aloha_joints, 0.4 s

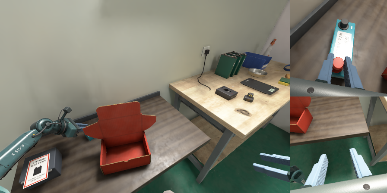R joints -17 37 34 132 -100 84 -33, 360 -309 230, 53 53 -66, 71 -70 1, 45. L joints 1 50 -2 86 -100 49 -44, 505 415 75, 63 -36 -68, -50 -87 -1, 21. Torso joints 472. Base. Head 10 36. Camera 116 15 616, 80 14 -59, 17 -99 0
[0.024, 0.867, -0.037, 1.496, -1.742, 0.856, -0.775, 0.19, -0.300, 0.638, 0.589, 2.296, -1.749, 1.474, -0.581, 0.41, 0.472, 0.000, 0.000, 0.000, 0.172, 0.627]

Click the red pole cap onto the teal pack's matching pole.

[0.032, 0.842, -0.052, 1.452, -1.734, 0.838, -0.822, 0.00, -0.299, 0.638, 0.587, 2.296, -1.749, 1.473, -0.581, 0.41, 0.472, 0.000, 0.000, 0.000, 0.172, 0.627]
